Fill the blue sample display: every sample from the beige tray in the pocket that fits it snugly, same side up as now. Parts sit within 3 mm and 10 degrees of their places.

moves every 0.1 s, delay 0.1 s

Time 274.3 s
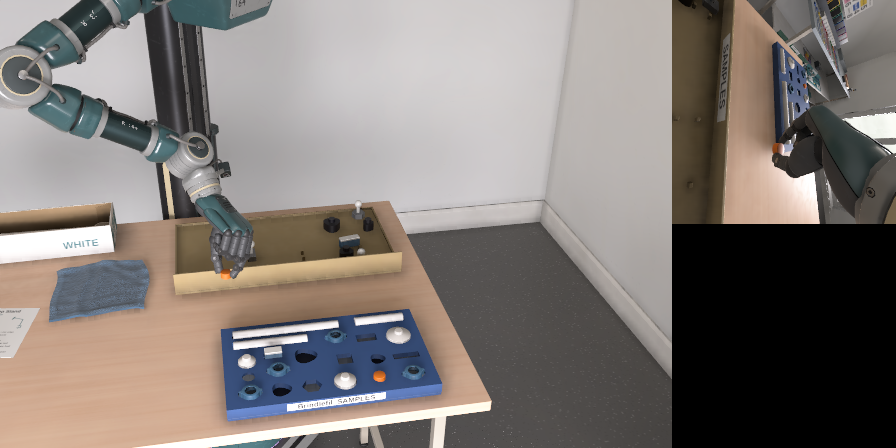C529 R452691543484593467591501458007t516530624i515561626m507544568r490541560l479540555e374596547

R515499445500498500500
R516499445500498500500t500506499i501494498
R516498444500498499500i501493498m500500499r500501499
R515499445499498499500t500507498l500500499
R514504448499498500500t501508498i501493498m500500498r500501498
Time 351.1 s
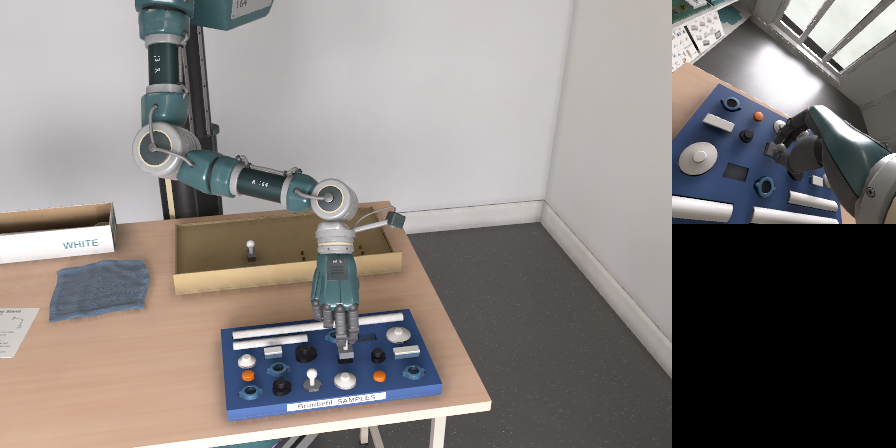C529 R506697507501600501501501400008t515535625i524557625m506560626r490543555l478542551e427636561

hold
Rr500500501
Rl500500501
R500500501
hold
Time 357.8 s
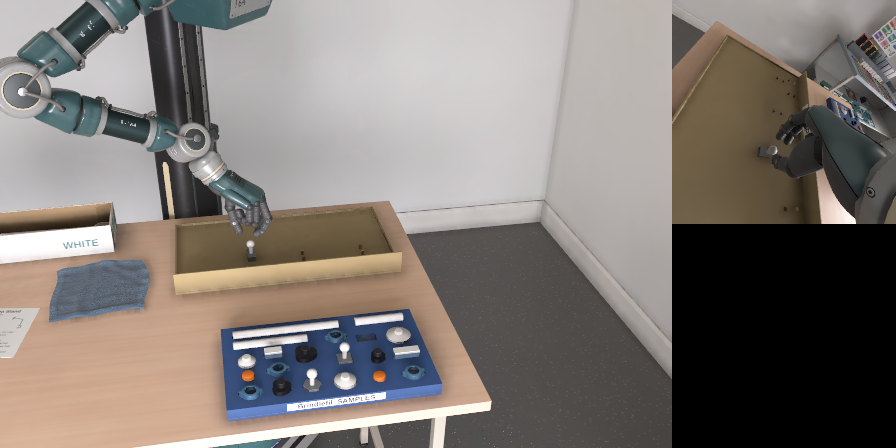C529 R456695594500600501599500487023t515528625i524565625m506566625r490540566l479539560e366608564

hold
R500500501
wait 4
R501506501500501500500
R500512501500502500500e502506504
R500515501e502507505
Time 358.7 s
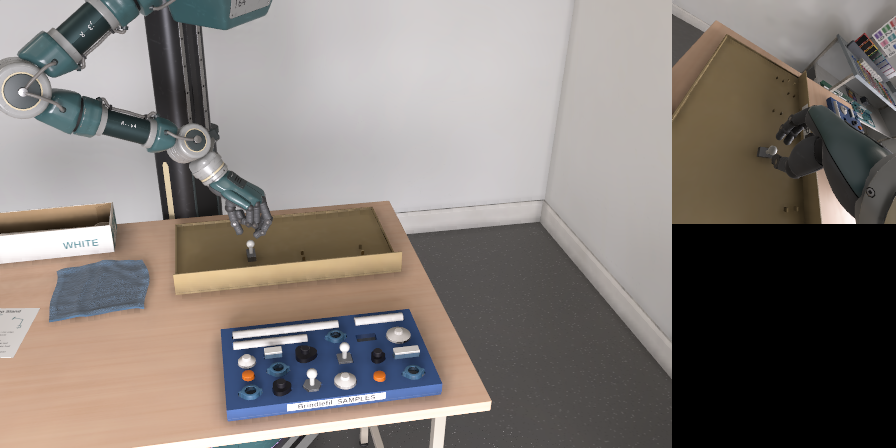C529 R456697594500600501599500486023t515528625i524565625m506566625r490540566l479539560e366609565

R501513501
R501510501
R500506500
hold
hold
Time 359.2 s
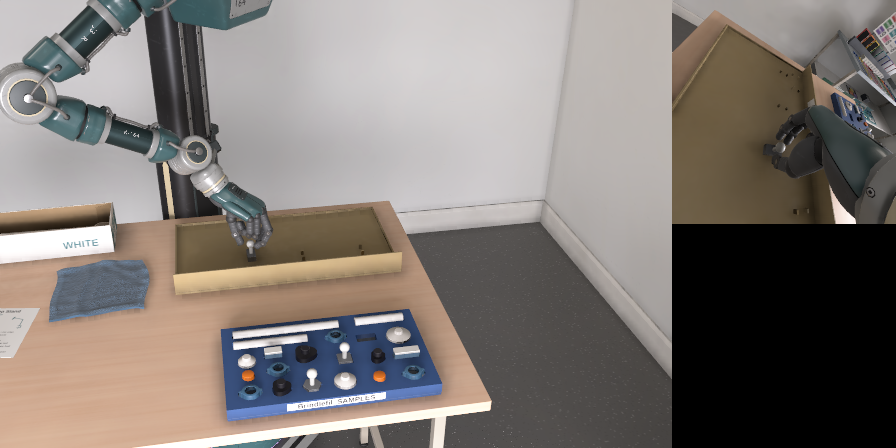C529 R455702594500600501599500485023t515528625i524565625m506566625r490540566l479539560e367611567

R501500501
hold
Rt500504500i500497500m500497500
Rt500506500i500495500m500495500
Rt500506500i500495500
Rt500506500i500495500m500495500
Rt500506500i500495500m500495500
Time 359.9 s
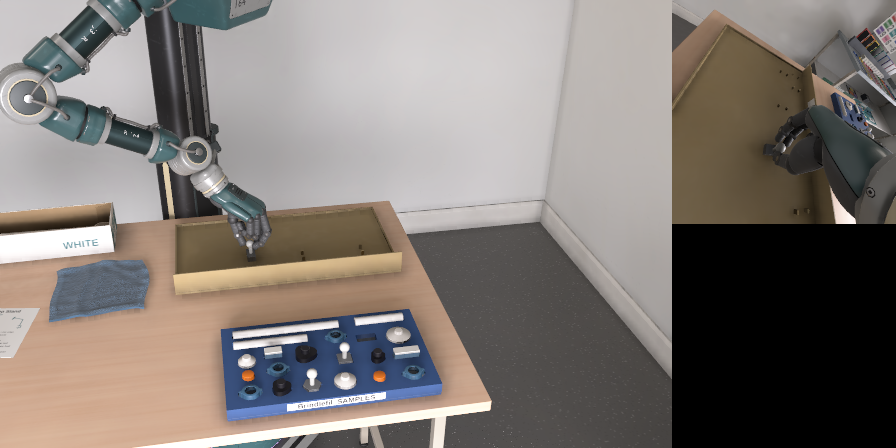C529 R456702594500600501599500485012t515534625i524560626m506561625r490540566l479539560e367611567

Rt500501500i500494500m500500499
Rt500505498i499498499m500498499
Rt501510496i499498498m500496498r500500498l500500498
R501498500500501500500t501511496i499498498r500500497
R502487500500502500500t501509497l501500497
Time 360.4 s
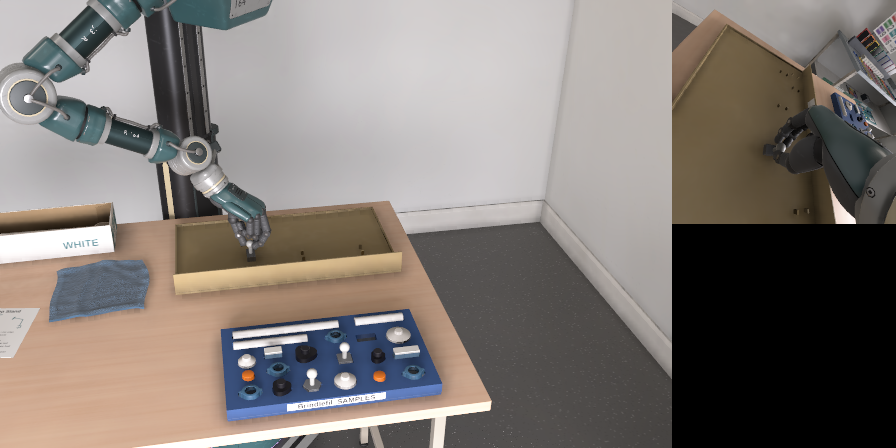C529 R456702594500600501599500485009t515536624i524559625m506561625r490540564l478539558e367611567

R504476497500504500500i499496499m500495498r500500497
R513472485500510500500r500500497l501501498
R524474471500517500500l500500498
R533482461500522500500t500508498r500500497l500500498
R537492456500525500500e520525502
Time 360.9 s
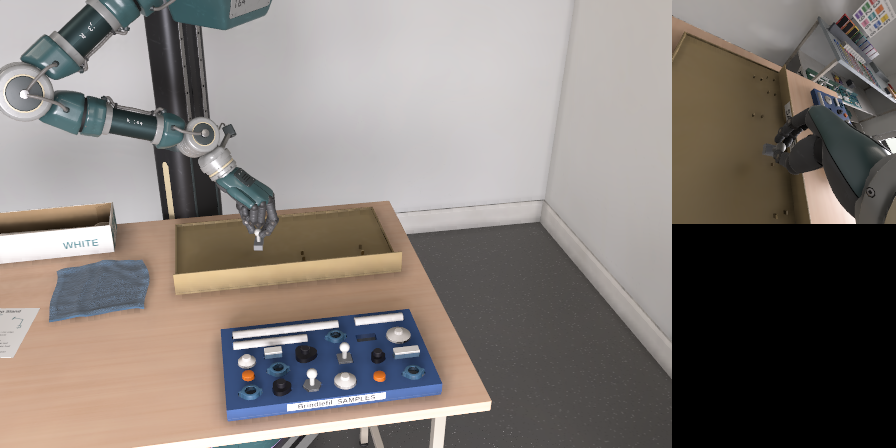C529 R465690583501600501592500462009t515536624i524559625m506561625r491540560l479540555e369612565

R538498454500528501500r500500497l500501498e526533508
R538499454500530501500e532539515
R538499455499532500500t501510497i499495499m500494498r499501498l500501498e538541519
R537499455499533500500t501511496i499495498l500501498e546540518
R537500454499533500500t501512496i499494498m499493497e554536516
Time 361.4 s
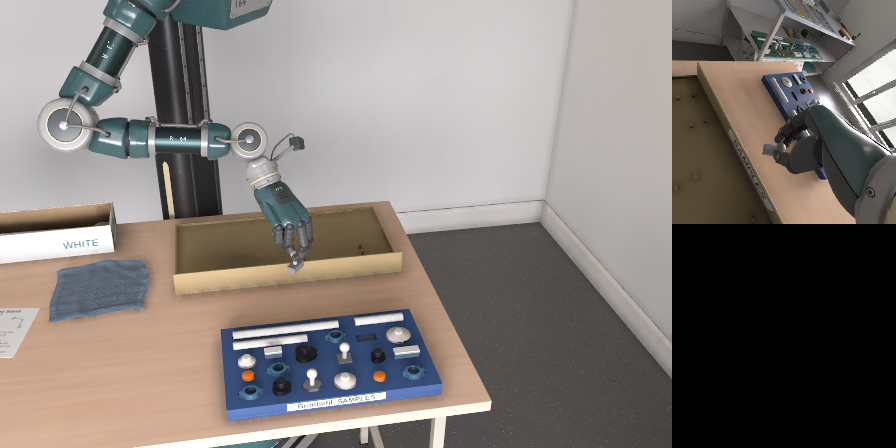C529 R485689558501600502557501418009t515536624i524559625m507561626r490541557l478541552e388632573

R538500454499532500500r500501499l500501499e561531512
R538499454499531500500e565524507
R537499455499530501500r500501499e567516502
R535500456499526501500e566507497
R534502458499522500500e561500494
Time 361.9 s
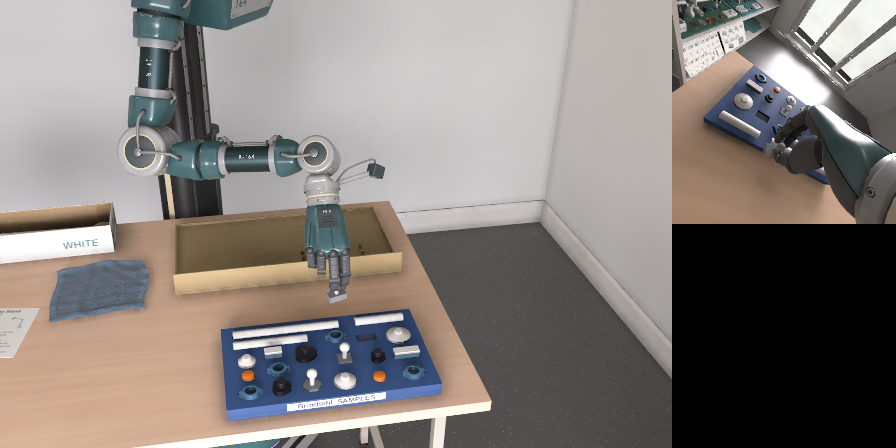C529 R506690533500600501505501400008t515536624i524558625m506560625r490542556l478542551e422643576

R528507465499518500500e551496493
R521512473499513500500
R511515485499507500500
R504515494499504500500
R500510500
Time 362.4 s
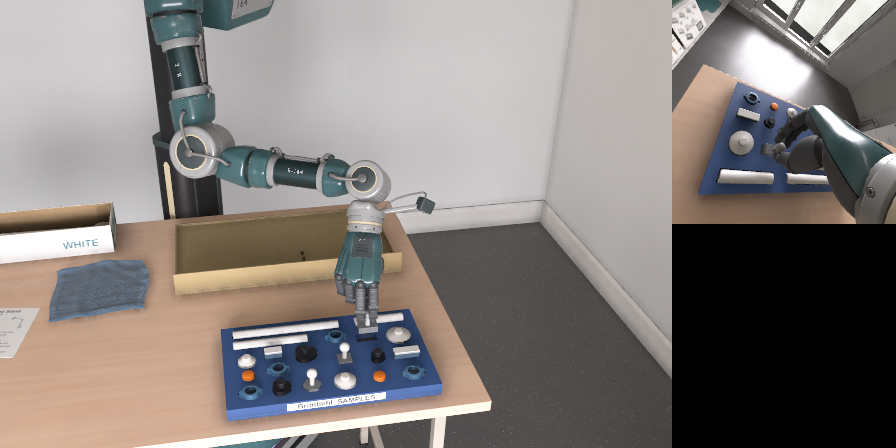C529 R516696521500600501484501401008t515536624i524558625m506560625r490542556l478542551e441641574

Rt500507498i499497499m500495498r500501500
hold
hold
Rt500508498
hold
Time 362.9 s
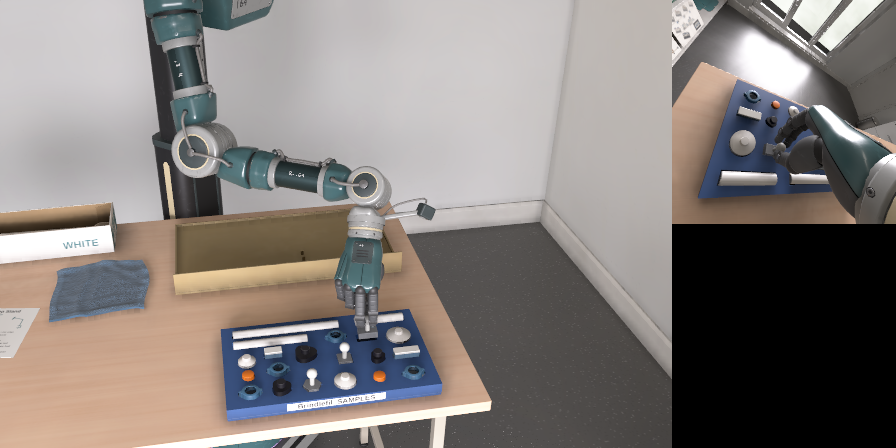C529 R516697521500600501484501401009t515535624i524558625m506560625r490543556l478542551e441641575

R499499501
hold
hold
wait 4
R500499501500497500500
R500499501499494501500
